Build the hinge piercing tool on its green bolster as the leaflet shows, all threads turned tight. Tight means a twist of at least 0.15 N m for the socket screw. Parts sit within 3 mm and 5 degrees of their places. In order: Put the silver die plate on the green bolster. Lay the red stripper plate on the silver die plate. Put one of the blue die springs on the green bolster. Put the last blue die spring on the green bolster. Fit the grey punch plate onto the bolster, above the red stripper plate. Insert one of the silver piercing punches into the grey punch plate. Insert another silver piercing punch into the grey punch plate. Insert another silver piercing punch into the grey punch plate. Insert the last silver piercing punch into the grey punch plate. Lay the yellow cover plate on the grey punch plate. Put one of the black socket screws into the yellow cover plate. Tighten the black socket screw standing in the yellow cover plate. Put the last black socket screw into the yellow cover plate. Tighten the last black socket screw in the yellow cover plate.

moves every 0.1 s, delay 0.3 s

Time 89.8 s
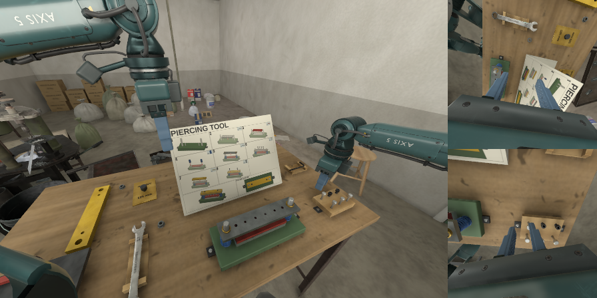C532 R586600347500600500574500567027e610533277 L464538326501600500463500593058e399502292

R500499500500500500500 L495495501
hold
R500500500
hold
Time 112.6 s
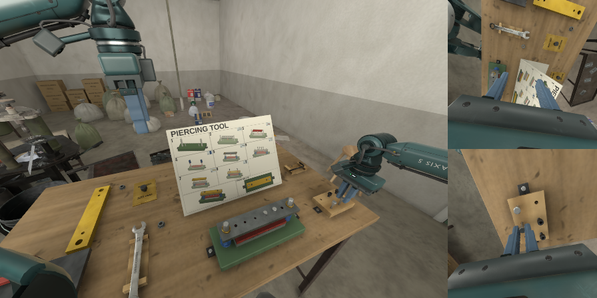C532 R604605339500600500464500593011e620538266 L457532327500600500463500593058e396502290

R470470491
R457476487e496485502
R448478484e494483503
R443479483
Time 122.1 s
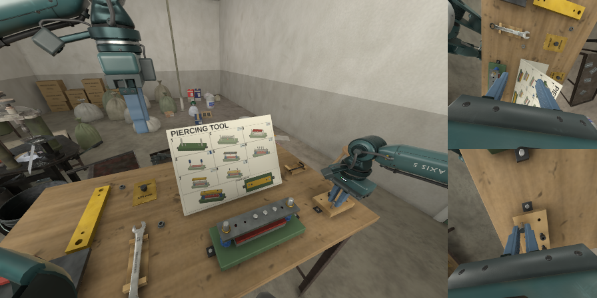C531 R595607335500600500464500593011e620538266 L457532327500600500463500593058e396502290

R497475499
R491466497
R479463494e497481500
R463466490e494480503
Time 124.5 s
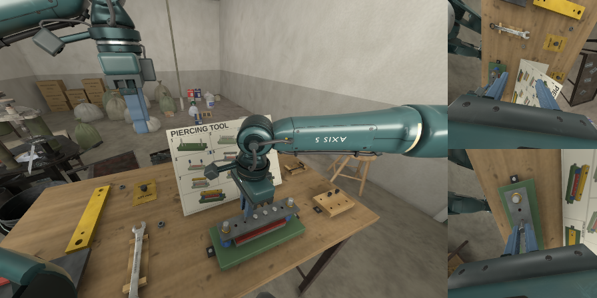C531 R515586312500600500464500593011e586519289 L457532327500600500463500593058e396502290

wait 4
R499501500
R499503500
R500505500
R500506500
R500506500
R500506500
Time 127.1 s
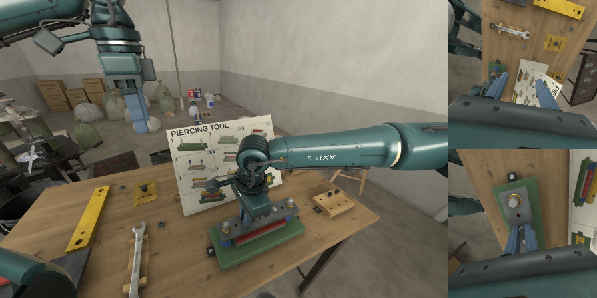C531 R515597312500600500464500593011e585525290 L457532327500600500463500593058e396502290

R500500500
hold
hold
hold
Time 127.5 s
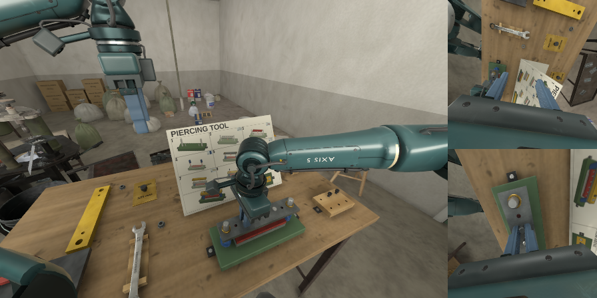C531 R515597312500600500464500593011e585525291 L457532327500600500463500593058e396502290

hold
hold
R500500500500500500517 L500500500500500500504
hold
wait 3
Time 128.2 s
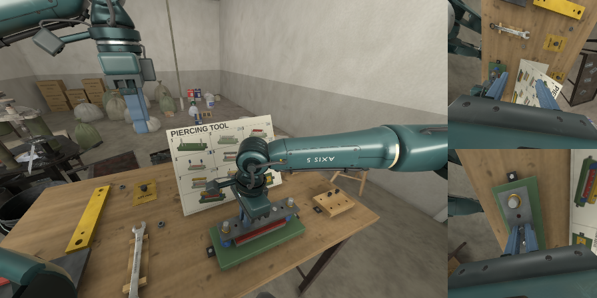C531 R515597312500600500464500593024e585525291 L457532327500600500463500593062e396502290

R500493500 L496504501500497500500
R500484500 L490509501500494500500
R507473499 L482517502500489500500
R516465496 L474524503500485500500
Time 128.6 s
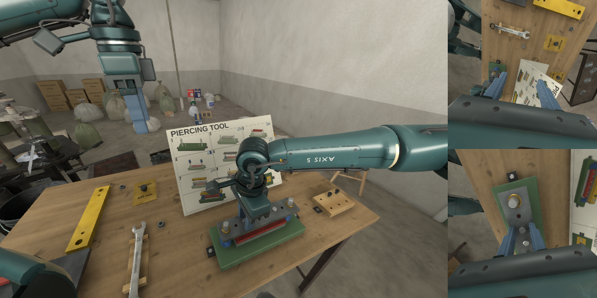C532 R515596312500600500464500593028e585525290 L456533327500600500462500592062e396503290

R529461492 L466532504500480500500
R538460490 L461537504500476500500
R543460489 L458540505500474500500
R544460489 L456541505500473500500
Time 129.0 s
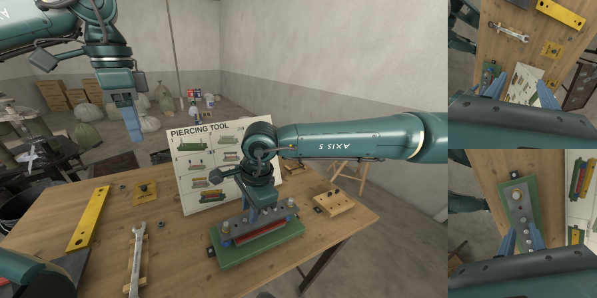C532 R520585311500600500464500593028e592518285 L448541328500600500446500584062e388511286

R544459489e531487466 L456542505500473500500
R544459489e528488465 L456541505500474500500
R544460489 L457541506500474500500
R544460489 L457541506500473500500
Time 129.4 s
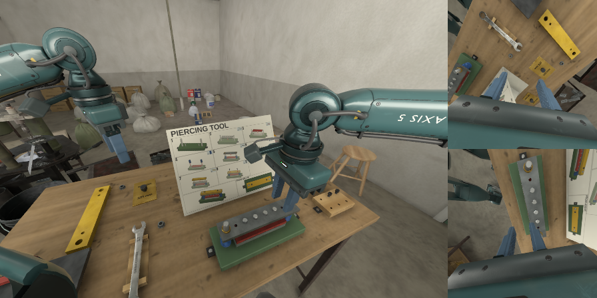C532 R540565306499600500464500593028e607513271 L427561330500600500415500553062e377528278

R545460490 L456541506500473500500
R544460490e515493468 L456541505500474500500
R540463490e510488468 L457541505501474500500
R536467491e506485470 L458540506501474500500e496512483
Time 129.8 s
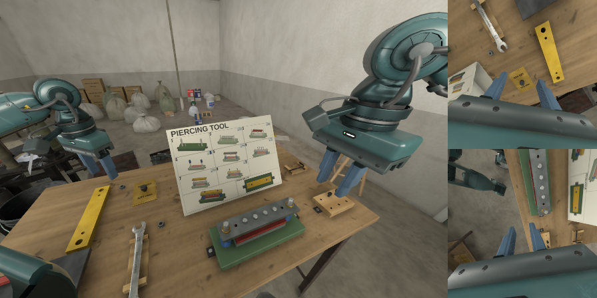C532 R557550302499600500464500593028e618511257 L411576331501600499402501521062e372543269

R527475494e502486477 L463535505500477500500
R518484496e500488483 L469529504500481501500
R509492498e499493491 L478520504500487501500
L486514502500492500500
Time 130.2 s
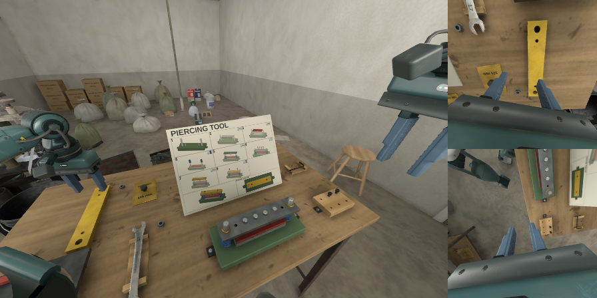C531 R574534298500600500464500593028e621506245 L390596333501600500402501479062e370549262

L493507502501496500500
hold
R500500500
L500499500500500500500
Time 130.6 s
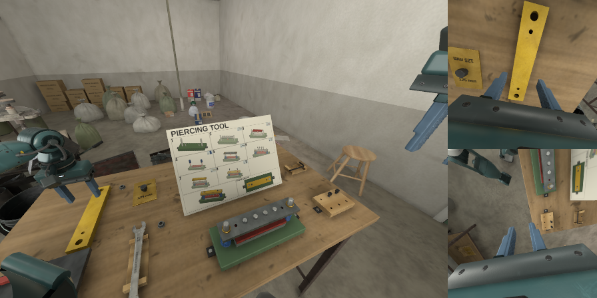C532 R577532297500600500464500593028e621504242 L384602334500600500406500466062e370550260

hold
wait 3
L502509497
L505519493
L506529491
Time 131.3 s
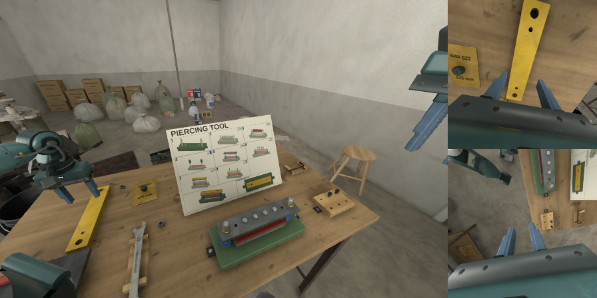C531 R577532297500600500464500593028e621504243 L383602334500600500406500465062e370550260

L506532491
L504528494e499495498
L502520498e500493503
L501510500e500495503
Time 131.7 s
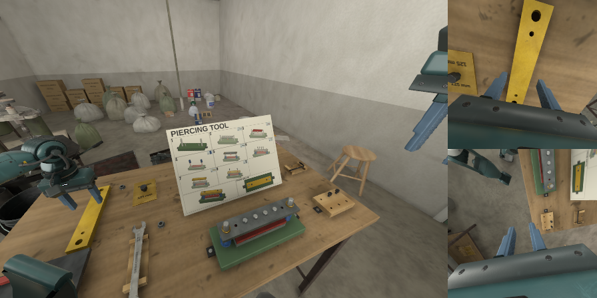C531 R577532297500600500464500593028e621504243 L386613331500600500406500465062e370551258

L500503500
hold
L500500500
L500500500500500500460
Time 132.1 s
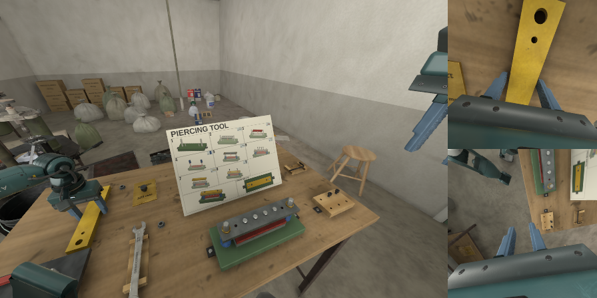C532 R577532297500600500464500593028e621504243 L386618330500600500406500465062e370549258

L500500500499500500460
L500500500499500500460
L500500500500500500460
L500499500500500500490
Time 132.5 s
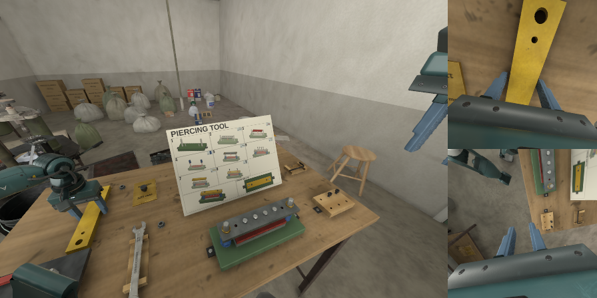C531 R577532297500600500464500593028e621504243 L386618330500600500406500465051e370549259

L500490500500500500490
L501480499500500500490
L506464499501502500500
L513455495502504500500
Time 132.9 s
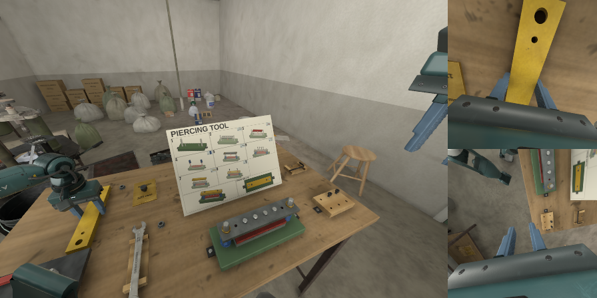C532 R577532297500600500464500593028e621504242 L386618330500600499406500465050e370549258

L525452489501508500500
L536458483500512500500
L545465481501515500500e500503500
L549471480501516500500
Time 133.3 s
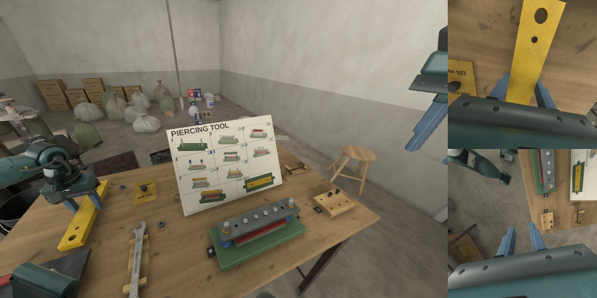C532 R577532297500600500464500593028e621504242 L389606328500600500405500469050e370550256

L550474481500517500500
L552476482500517500500
L553477484500517500500
L554477486500517500500
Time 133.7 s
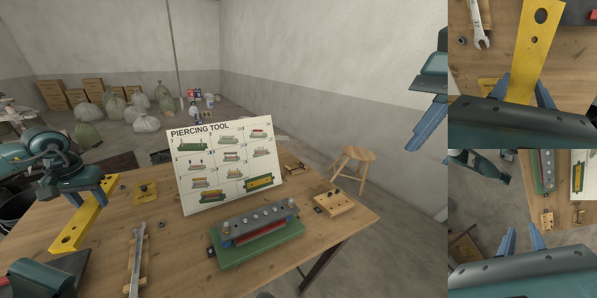C532 R577532297500600500464500593028e621504242 L408593320500600500400500490050e370549258

L554478488500517500500
L555479491500517500500
L556484493500517500500e523468547
L558489495500518500500e531465549
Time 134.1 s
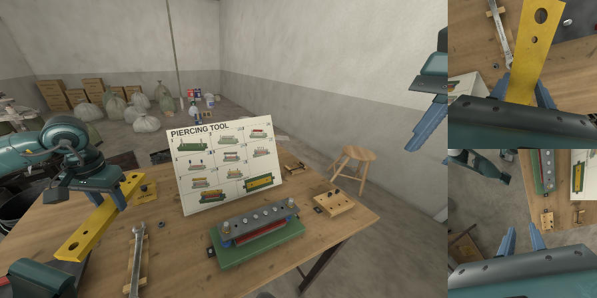C532 R577532297500600500464500593028e621504242 L433585314500600499402500518050e373541272

L558494498501518500500e538468549
L559497500500517499500e544473547
L559498503500517499500e549477544
L558498505500517499500e554482540
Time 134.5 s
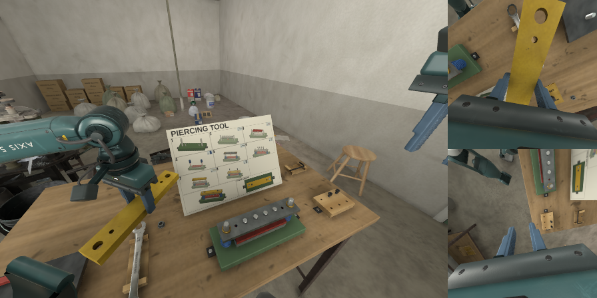C532 R577532297500600500464500593028e621504242 L454581312499600499408500540050e385528292

L558498508501518499500e555486535
L558499510501518499500e557491530
L558498513501517499500e557494525
L557498515500517499500e556498520
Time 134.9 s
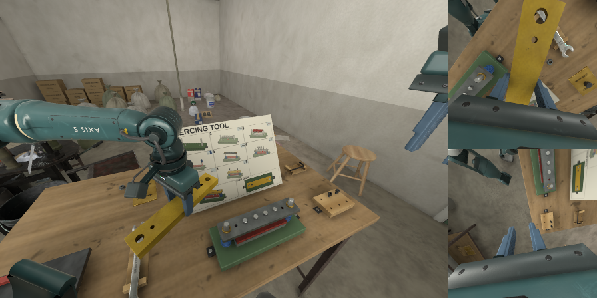C532 R577532297500600500464500593028e621504242 L481583314499600499424500565050e407521310

L557498518500517499500e555500515
L555498519501517499500e553503511
L550497519501515499500e548504507
L544497518501513499500e541503503
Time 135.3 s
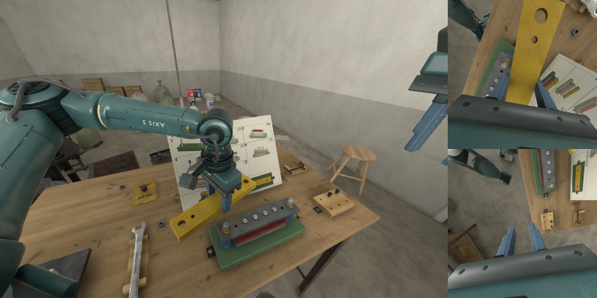C532 R577532297500600500464500593028e621504242 L502585319499600499441500581050e431520319

L532496514501510498500e530503501
L521495510501507498500e519502500
L510494506e509500500
Le504497499
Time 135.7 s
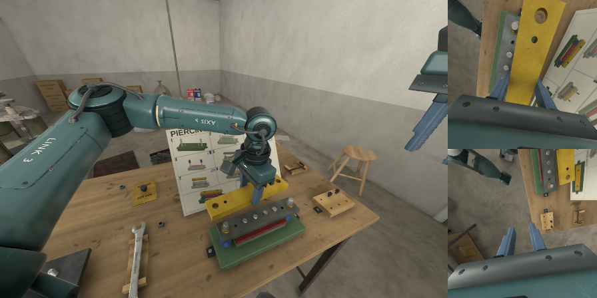C532 R577532297500600500464500593028e620504242 L522586327499600499460500591050e449523321

hold
L500494500500500500500
hold
hold
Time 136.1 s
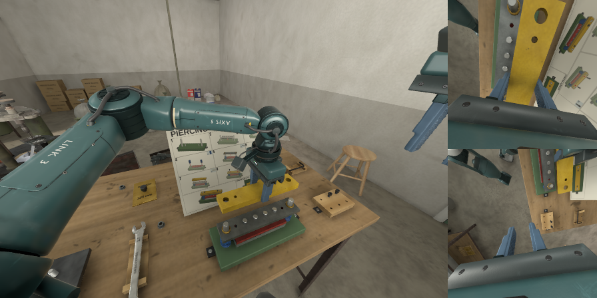C532 R577532297500600500464500593028e620504242 L525586329500600500463500593050e451523321

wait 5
L500494499
hold
hold
L500495492
L499496484
L499497476
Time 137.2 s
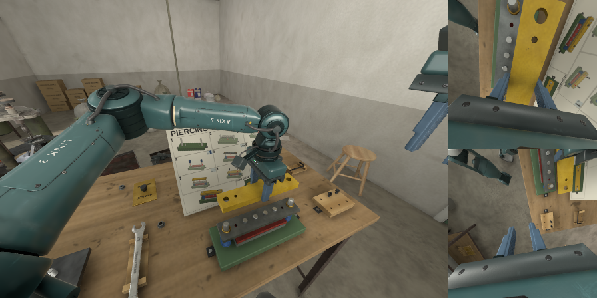C532 R577532297500600500464500593028e620504242 L526586329500600500463500593050e451523321

L499498474
L499500479
L500501487
L500499494
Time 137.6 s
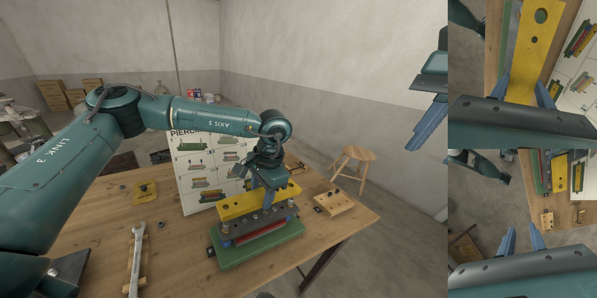C532 R577532297500600500464500593028e620504242 L525587320500600500463500593050e451522321

hold
hold
hold
L500497500
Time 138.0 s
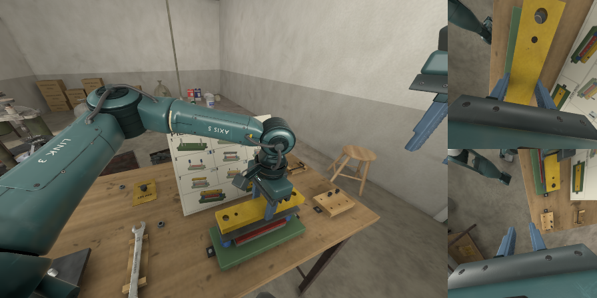C532 R577532297500600500464500593028e620504242 L525589317500600500463500593050e451523321

L500500500
L500501499
L500501499
L500500499
L499500500
L500500500
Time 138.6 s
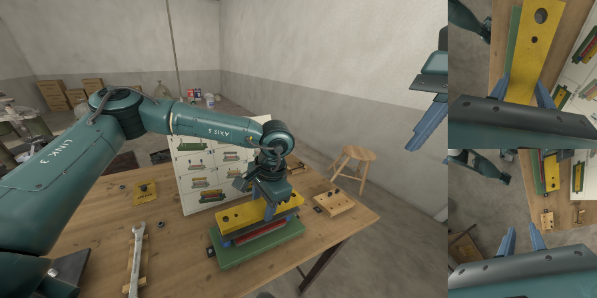C532 R577532297500600500464500593028e620504242 L526591317500600500463500593050e452524322

L500501500
L500501499
L499501499
L500500499
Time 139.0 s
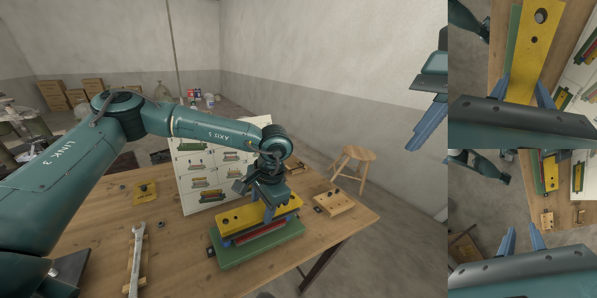C532 R577532297500600500464500593028e620504242 L526593317500600500463500593050e452525322

L500500500
L500501500
L500500500
hold
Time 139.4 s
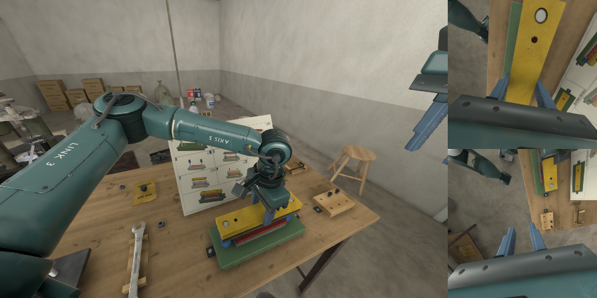C532 R577532297500600500464500593028e620504242 L525596317500600500464500593050e452526322

hold
L500495500
hold
hold
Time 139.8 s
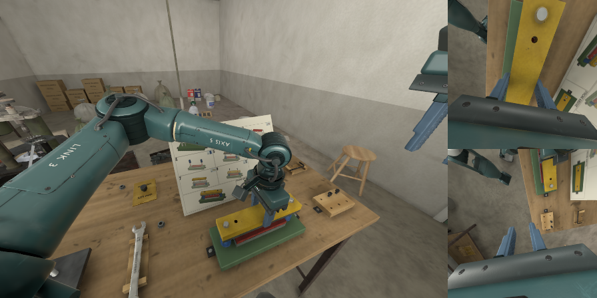C532 R577532297500600500464500593028e620504242 L526597317500600500463500593050e452527322

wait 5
L500495499500500500510
L500500499500500500508
hold
R502504503500498500500 L499499500
R505510507500497500500 L498489500
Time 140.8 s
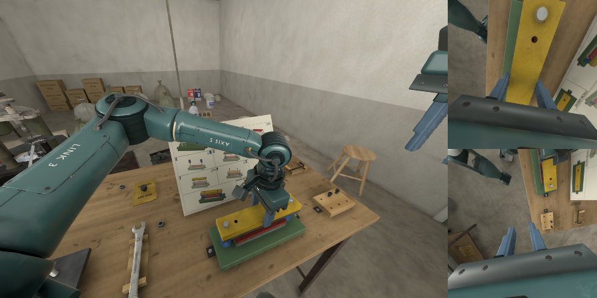C531 R577532297500600500464500593028e621504243 L526596317500600500463500593058e452526323

R508519514500495500500 L492477501
R512528521500493500500 L482466502
R515537527500491500500 L469461504
R518543531500489501500e504517511 L458460505
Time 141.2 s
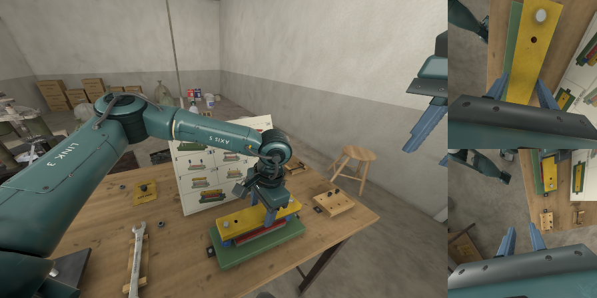C531 R578535299500600500461500592028e621506244 L525593317500600500463500593058e450524322

R520546533500488500500 L453461507
R520546533501488500500 L451461507
R519546533501488500500 L451460507
R520547534501488500500 L451460507e457488480
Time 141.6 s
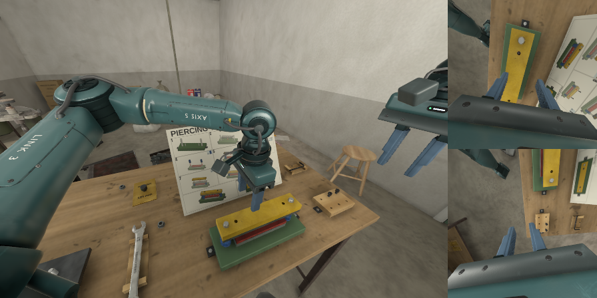C531 R586554313500600499446501584028e623513249 L508574320501600500463500593058e433517319

R520547534501488500500 L451461507500500501500
R520546534501488500500 L452461507
R519546534500488500500 L452460507
R519546534500488500500e488518525 L451460507500500501500e470496478
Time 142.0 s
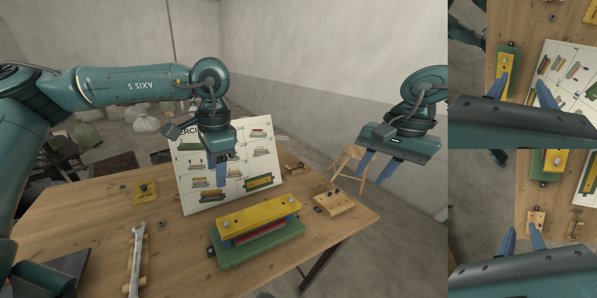C531 R594572325500600500434500575028e623522257 L490559322501600500463500593058e414513311

R518543532501489500500 L454463507e474489474
R516537528501490499500 L459467506e479484472
R512529521501493500500 L468473505e486484476
R508519515501495500500 L478481503e492488483
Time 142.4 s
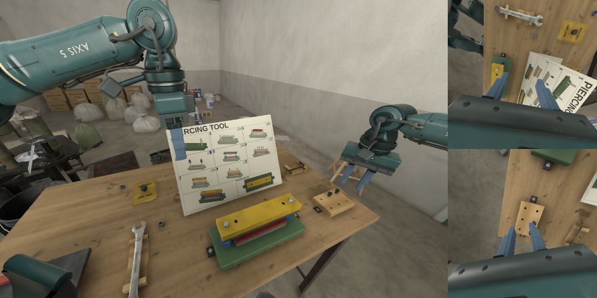C532 R602592339499600499421500562028e618531267 L469542325501600500463500593058e401511301

R504509509 L488490502e496493490
R501503504
hold
L500500500
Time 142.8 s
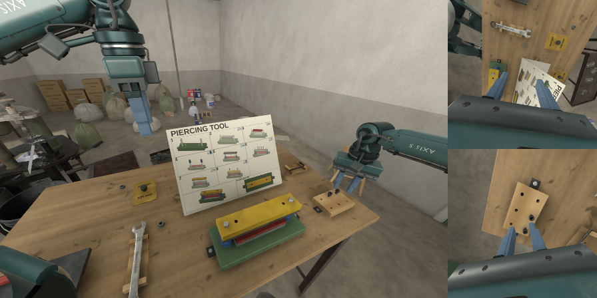C531 R607603347500600499416500554028e614536273 L457532326500600500463501593058e396506293

hold
hold
hold
hold
R504501506
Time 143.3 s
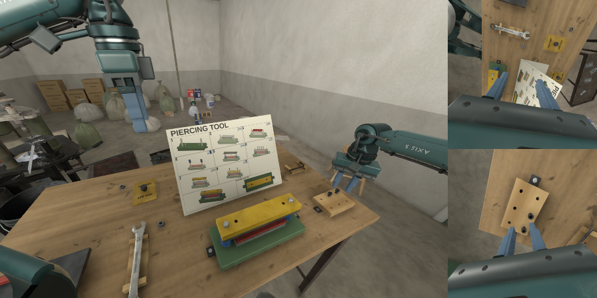C531 R607603347500600500416500554028e614536273 L457532327500600500463500593058e396506293

R508503512
R507509511
R505515507
R502516503
R501514501
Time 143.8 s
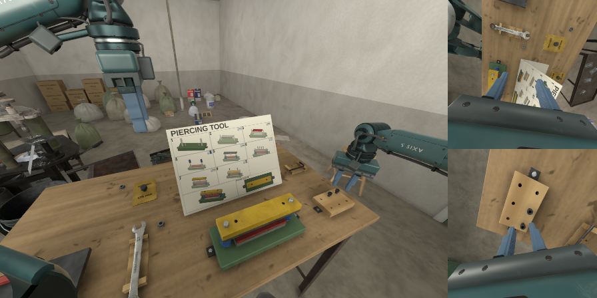C532 R609605351500600499416500554028e611538277 L457532326500600500463500593058e396506293

R500508500
hold
R500500500
hold
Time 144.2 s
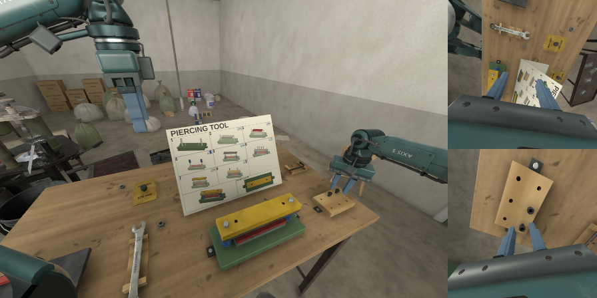C532 R610611352500600500416500554028e610541278 L457532327500600500463500593058e396506293

R500500500500500500471
hold
hold
hold
hold
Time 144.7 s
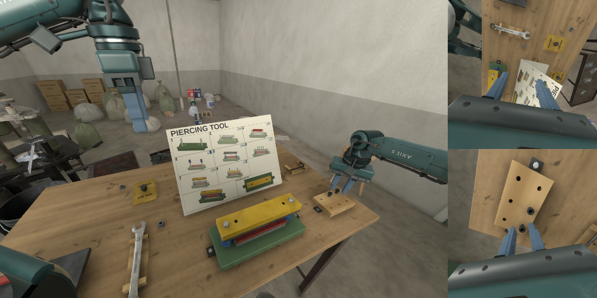C531 R610611352500600500416500554017e610541278 L457532327500600500463500593058e396506293

hold
R500499500
R500492500
R499483500
R497473499500498500500
R493468497500497500500
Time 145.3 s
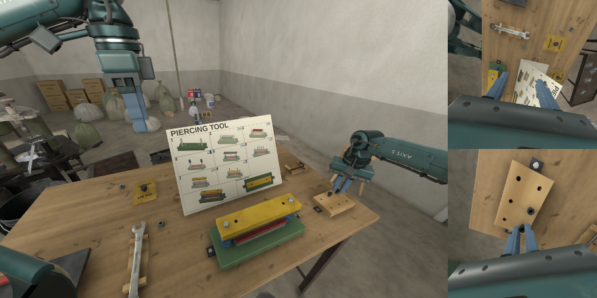C532 R610610352500600500416500554011e610540278 L457532327500600500463500593058e396506293

R484472493500493500500
R475480488500489500500
R463483484500484500500
R455482480500481500500e505483491
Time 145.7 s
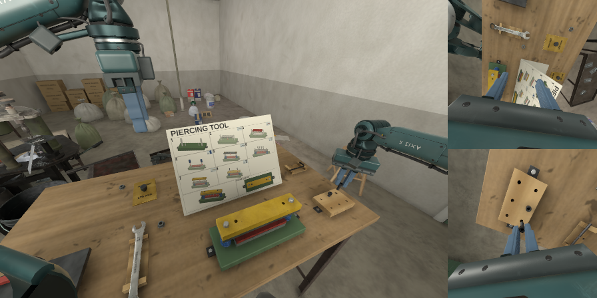C531 R606598350500600500413500549011e611534275 L457532327500600500463500593058e396506293

R450481478500478500500
R448481477499477500500
R447481477499477500500
R447481478499477501500
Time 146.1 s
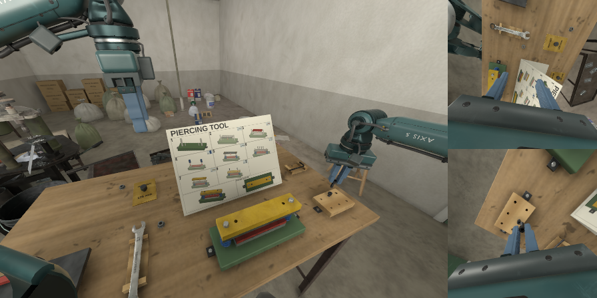C532 R591591344501600501404500528011e614528272 L457532327500600500463500593058e396506293

R447481478499477501500
R447483478500478500500
R452488479500480500500e486488509
R459494482500482500500
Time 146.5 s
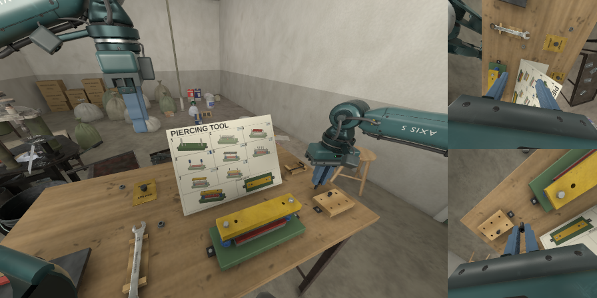C531 R565582333500600500401500490011e611523273 L457532327500600500463500593058e396506293

R469500487499486500500
R478505491499490501500
R488510495500495501500
R495513498
